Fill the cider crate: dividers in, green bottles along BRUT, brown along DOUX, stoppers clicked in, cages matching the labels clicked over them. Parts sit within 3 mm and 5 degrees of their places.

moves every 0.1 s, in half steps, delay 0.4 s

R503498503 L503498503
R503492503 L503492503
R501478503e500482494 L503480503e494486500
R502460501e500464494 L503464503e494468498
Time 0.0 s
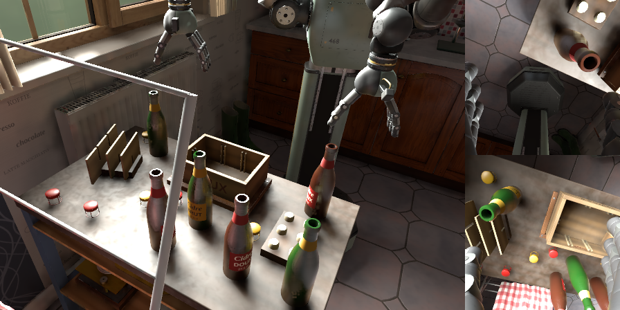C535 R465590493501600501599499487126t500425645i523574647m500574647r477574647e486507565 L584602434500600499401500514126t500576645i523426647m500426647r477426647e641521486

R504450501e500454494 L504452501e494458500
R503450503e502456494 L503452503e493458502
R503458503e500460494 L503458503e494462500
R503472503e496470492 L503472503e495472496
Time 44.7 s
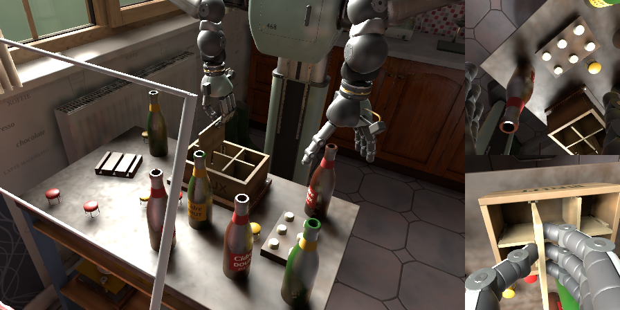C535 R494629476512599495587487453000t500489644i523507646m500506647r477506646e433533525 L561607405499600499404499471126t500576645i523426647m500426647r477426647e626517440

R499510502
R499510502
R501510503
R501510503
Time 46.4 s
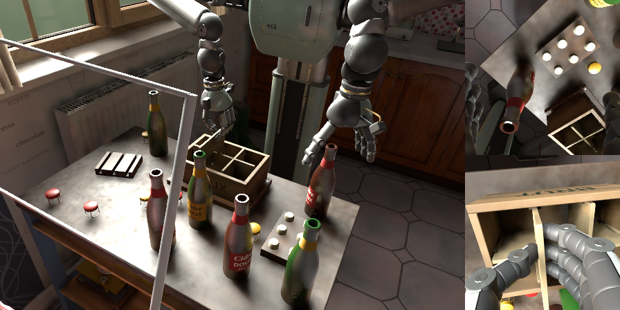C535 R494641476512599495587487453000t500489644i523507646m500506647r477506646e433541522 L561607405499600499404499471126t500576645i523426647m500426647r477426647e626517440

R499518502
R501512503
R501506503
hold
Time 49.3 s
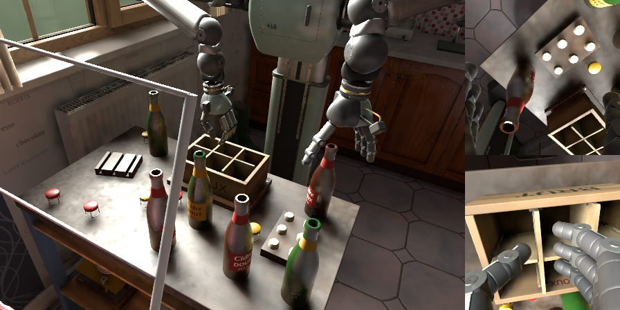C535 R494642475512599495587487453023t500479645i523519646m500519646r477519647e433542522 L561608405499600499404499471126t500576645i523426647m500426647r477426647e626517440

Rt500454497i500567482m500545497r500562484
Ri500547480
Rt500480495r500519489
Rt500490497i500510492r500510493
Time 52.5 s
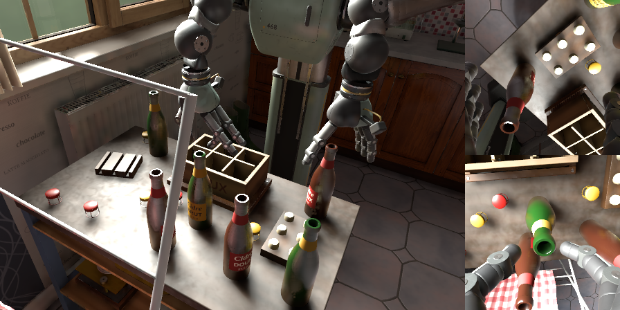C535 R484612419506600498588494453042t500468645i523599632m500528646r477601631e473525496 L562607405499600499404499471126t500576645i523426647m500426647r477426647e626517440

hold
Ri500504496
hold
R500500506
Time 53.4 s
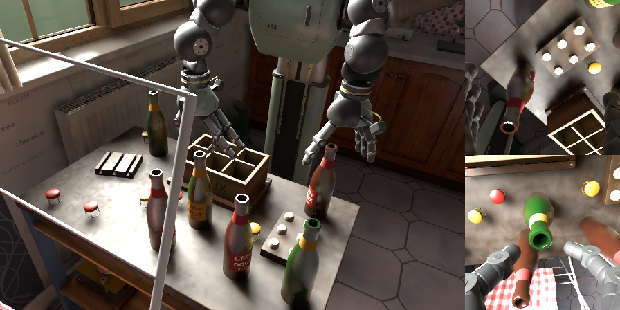C535 R484612417505600498588495453045t500468645i523599633m500531646r477601631e477527494 L562608405499600499404499471126t500576645i523426647m500426647r477426647e626517440

R499508504t500504500m500497500
R497522503t500507500m500493500
R497532503t500510500m500490500
R499536504t500512500m500488500
R501534504t500511500m500489500
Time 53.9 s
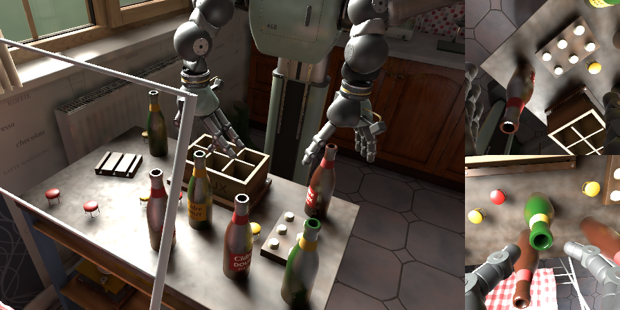C535 R484612417505600498588495453045t500468645i523598633m500531646r477601631e477527494 L562608405499600499404499471126t500576645i523426647m500426647r477426647e626517440

R500532506500502500500t500503499i500504497m500494498r500501499
R500522506t500509496i500501499m500483493r500498502
R499510504t500515492i500497502m500474487r500495504
Rt500515493i500493505m500476489r500493506
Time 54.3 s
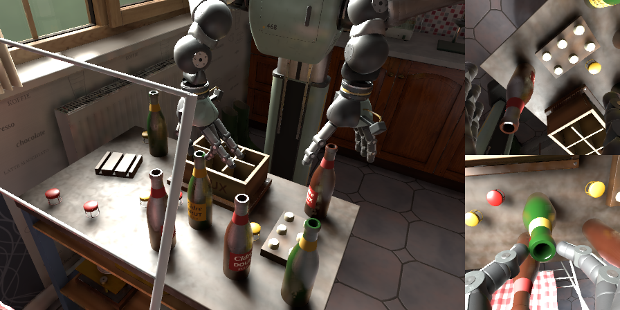C535 R484618417505600498588495453029t500476645i523598633m500523647r477601631e476531494 L562608405499600499404499471126t500576645i523426647m500426647r477426647e626517440

Rt500518493i500494505m500475489r500493506
Rt500514495i500493505m500479492r500494505
Rt500512496i500493504m500482493r500495504
Rt500514495i500494504m500479492
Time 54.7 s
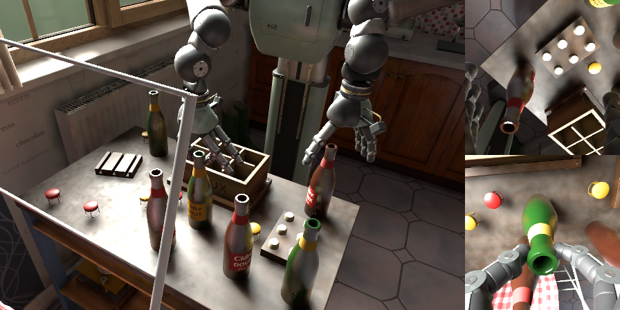C535 R484623417505600498588495452020t500480644i523597634m500518645r477598634e475533493 L562608405499600499404499471126t500576645i523426647m500426647r477426647e626517440

Rt500516494i500493504m500476490r500498501
Rt500517494i500493504m500475489
R501488504t500515495i500495503m500477491
R501468504t500516494i500496502m500474489r500502499
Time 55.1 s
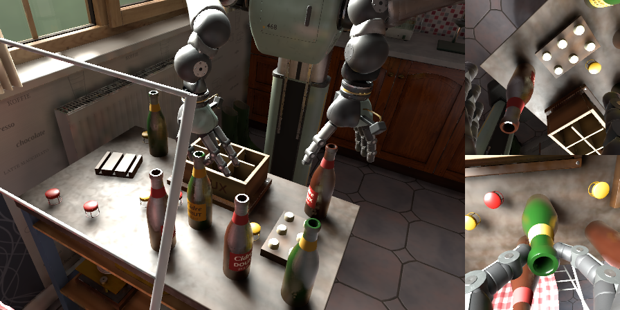C535 R484623417505600498588495452020t500480644i523588640m500518645r477591639e475533493 L562608405499600499404499471126t500576645i523426647m500426647r477426647e626517440

R499442508
R501418515t500518493m500474488
R504408525i500499500
R503400533e498440523
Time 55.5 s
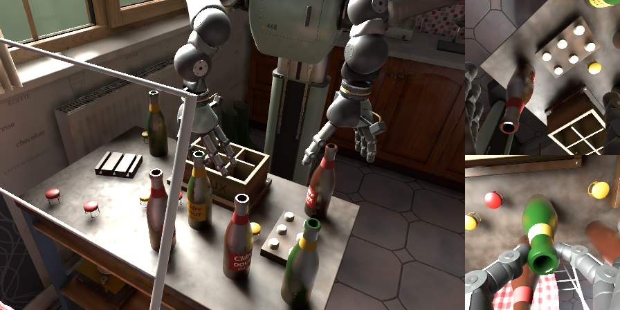C535 R484622417505600499588495452020t500480644i523582643m500518646r477585642e475533493 L561608405499600499404499471126t500576645i523426647m500426647r477426647e626517440

R503408539i500498500e495432532
R506420549e487436538
R512442562e473448541
R516460574e462452548
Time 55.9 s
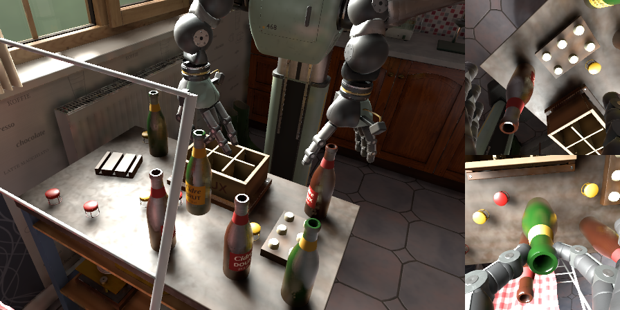C535 R484609419505600498588495452019t500480644i523580644m500517646r477588641e474524496 L561608405499600499404499471126t500576645i523426647m500426647r477426647e627517440

R522478582e456464548
R525488585e453478543
R531492587e456486542
R535494593e458490540
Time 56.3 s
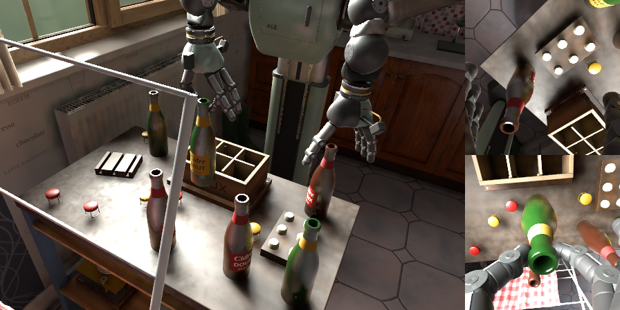C535 R486592430504600498588495452019t500480644i523578645m500518646r477588641e469510505 L562608405499600499404499471126t500576645i523426647m500426647r477426647e626517440

R535494593e463494538
R533494586e470496532
R529496574e477498524
R522496559e486498516
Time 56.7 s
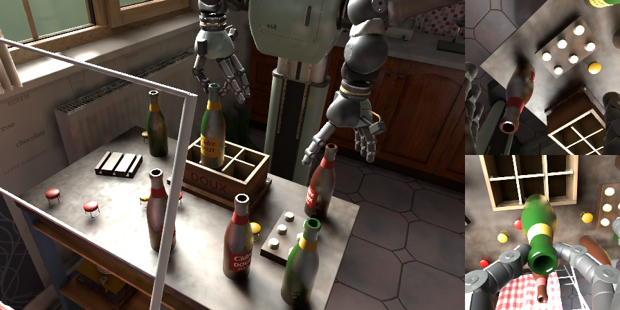C535 R491590446504600498588495452019t500480644i523578645m500518646r477588641e458504516 L561608405499600499404499471126t500576645i523426647m500426647r477426647e626517440

R518498545e490500511
R515500535e494502506
R508506524500498500500e496504501
R504512514e498508495
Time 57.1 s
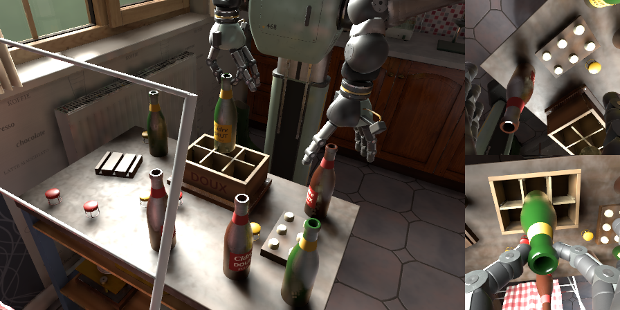C535 R499591465504600498588495452019t500480644i523578645m500518646r477588641e451503524 L561607405499600499404499471126t500576645i523426647m500426647r477426647e626517440

R502510507e498508493
Re501504496
hold
hold
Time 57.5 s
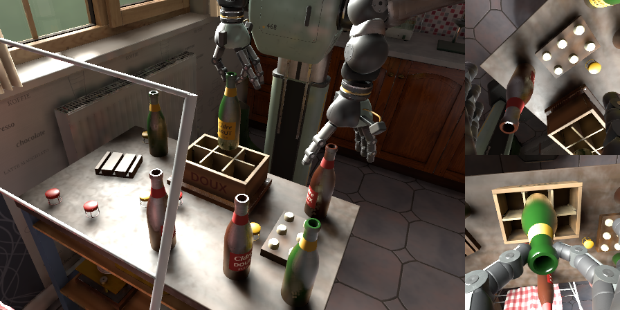C535 R502593471504600498588495453019t500481644i523578645m500518646r477588641e448503526 L561607405499600499404499471126t500576645i523426647m500426647r477426647e626517440

hold
R501494504
hold
R501498503
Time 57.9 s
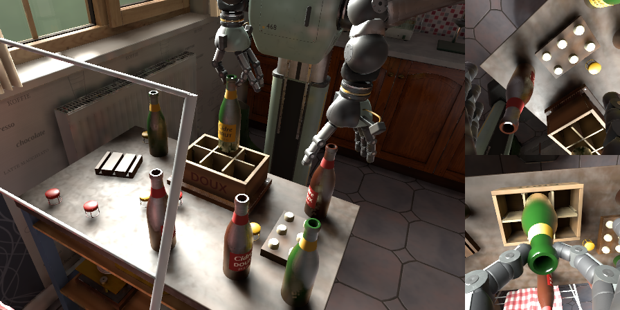C535 R502594472505600498588495453019t500481644i523578645m500518646r477588641e448504526 L561608405499600499404499471126t500576645i523426647m500426647r477426647e626518440

R502502501
R502506501
R501506503
R501504503
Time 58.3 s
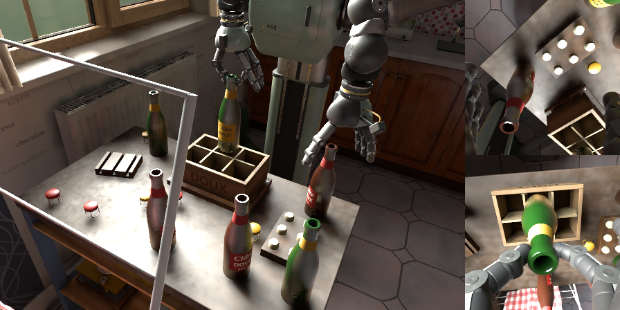C535 R502594472505600498588495453019t500481644i523578645m500518646r477588641e448504526 L561608405499600499404499471126t500576645i523426647m500426647r477426647e626518440

R499504504
R499504504
R499504504
R501500503
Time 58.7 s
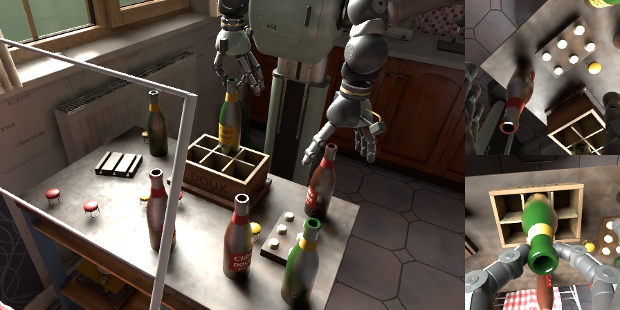C535 R503596471505600498588495453019t500481644i523578645m500518646r477588641e448506525 L561608405499600499404499471126t500576645i523426647m500426647r477426647e626518440

hold
hold
R499494504
R499496504
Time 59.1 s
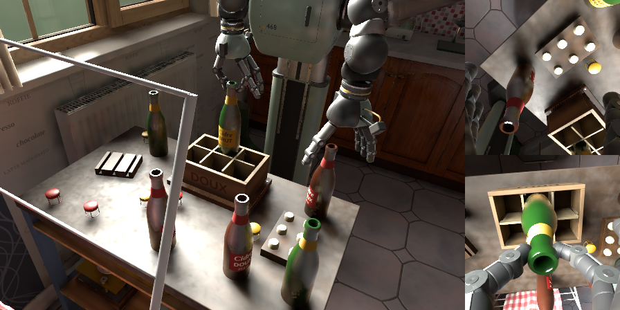C535 R503599471505600498588495453019t500481644i523578645m500518646r477588641e448507524 L561608405499600499404499471126t500576645i523426647m500426647r477426647e626518440

R499516504
R499540504e500520483
R499560504e497530478
R501566504e496538475
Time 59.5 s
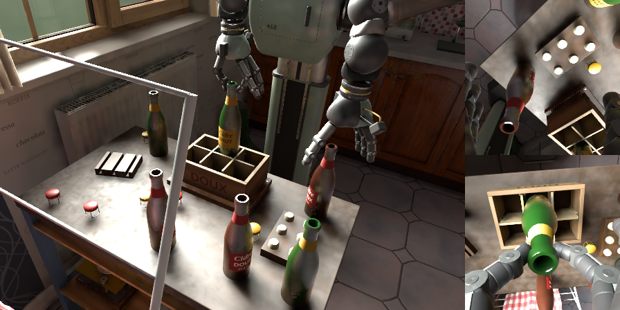C535 R503599471505600498588495453019t500481644i523578645m500518646r477588641e448507524 L562608405499600499404499471126t500576645i523426647m500426647r477426647e626518440

R501558504e497534478
R501540503e499524485
R499522504e501516490
R499510504e500512494
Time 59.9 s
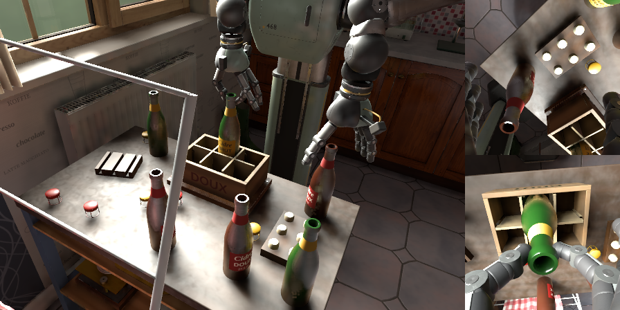C535 R503608471505600499588495453019t500481644i523578645m500518646r477588641e447511521 L561608405499600499404499471126t500576645i523426647m500426647r477426647e626517440

R499504504e501506496
R499504502e501504496
Re501504496
hold
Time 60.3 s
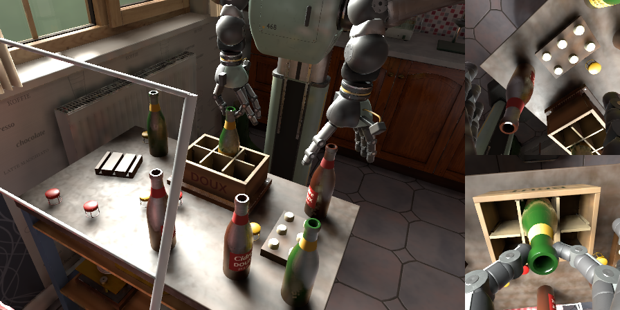C535 R503619471505600499588495453019t500481644i523578645m500518646r477588641e447517517 L561608405499600499404499471126t500576645i523426647m500426647r477426647e626517440

hold
R501498503
R504496501
R504492501
R501488503
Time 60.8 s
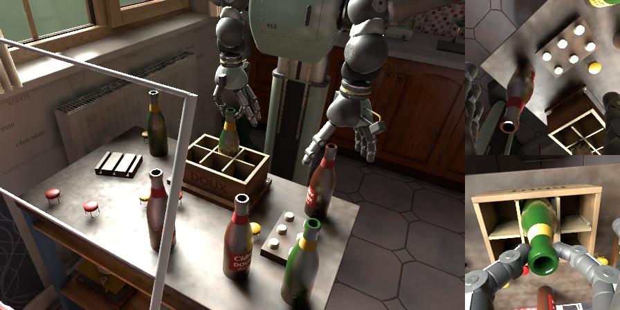C535 R503620471505600498588495453019t500481644i523578645m500518646r477588641e446518516 L562607405499600499404499471126t500576645i523426647m500426647r477426647e626517440

hold
hold
R499498502
R499502502
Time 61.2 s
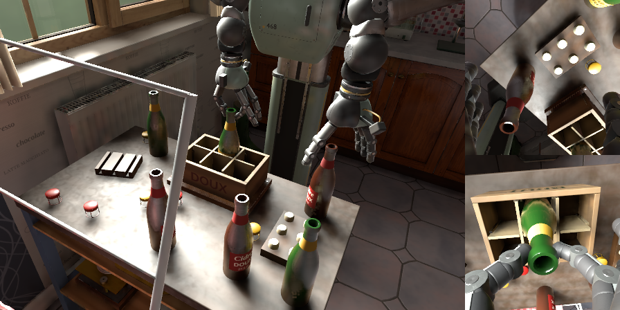C535 R503620471505600499588495453019t500481644i523578645m500518646r477588641e447518516 L561608405499600499404499471126t500576645i523426647m500426647r477426647e626517440

R501504503
R501506504
R499506504
hold
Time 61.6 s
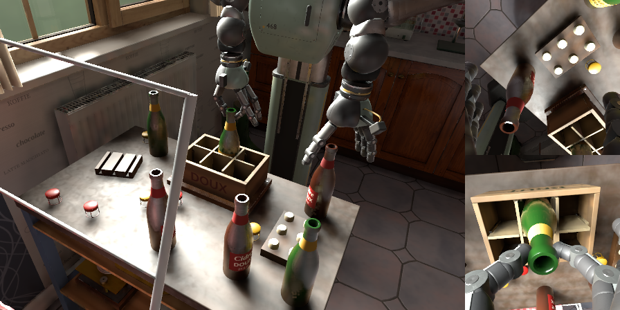C535 R503620471505600498588495453019t500481644i523578645m500518646r477588641e447518516 L562607405499600499404499471126t500576645i523426647m500426647r477426647e626517440

hold
R501510503t500513495m500479491
Rt500504499m500493498
Rt500499500m500500501
R499508502m500501500
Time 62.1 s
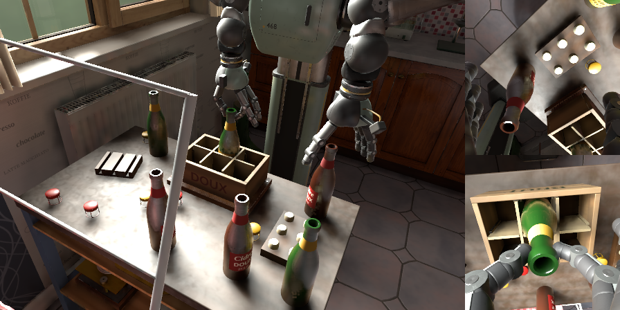C535 R503620471505600498588495453019t500481644i523578645m500518646r477588641e447518516 L561607405499600499404499471126t500576645i523426647m500426647r477426647e626517440

R499504502t500499500m500501500
Rm500501500
Rt500497500i500503499m500503500r500502499
Rt500492500i500510495m500508500r500506496
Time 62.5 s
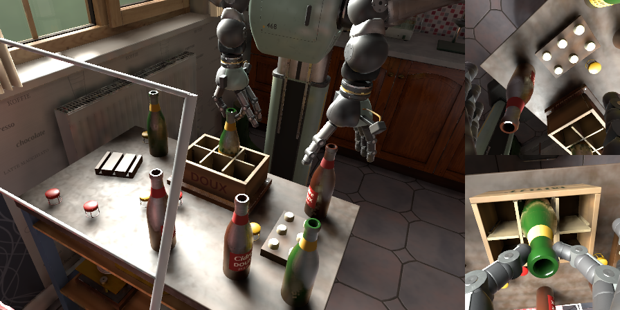C535 R503621471505600498588495453021t500479644i523578645m500518646r477588641e447519516 L562608405499600499404499471126t500576645i523426647m500426647r477426647e626517440

Rt500487500i500513493m500511500
Rt500487500i500514492r500506495
Rt500493500i500512492r500506495
Rt500499500i500510493r500507494
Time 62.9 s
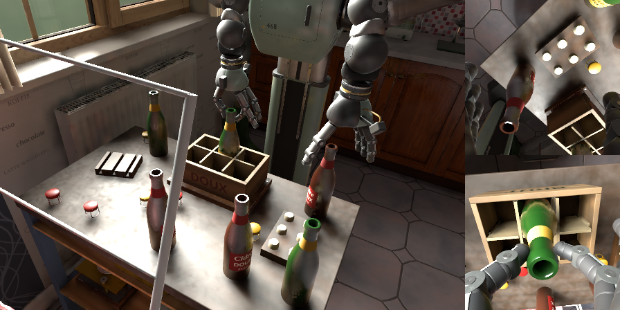C535 R503621471505600498588495453026t500477644i523579644m500521646r477589640e447519516 L561608405499600499404499471126t500576645i523426647m500426647r477426647e626517440

Ri500508494r500508494
R499498502i500506495
hold
hold
